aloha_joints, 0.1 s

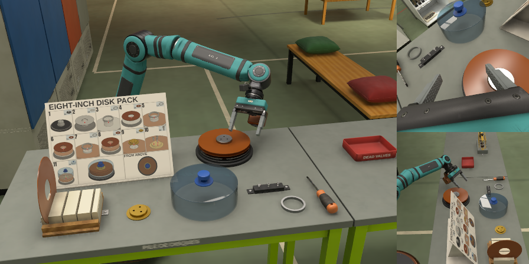R joints -73 17 85 -48 80 -81, 446 689 120, 71 -18 -67, -27 -96 -2, 96. Base. Camera 1765 792 814, -86 -18 -47, -19 98 -3
[-1.271, 0.291, 1.475, -0.846, 1.403, -1.422, 0.87, 0.000, 0.000, 0.000]

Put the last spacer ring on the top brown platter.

[-1.214, 0.340, 1.378, -0.721, 1.365, -1.227, 0.87, 0.000, 0.000, 0.000]
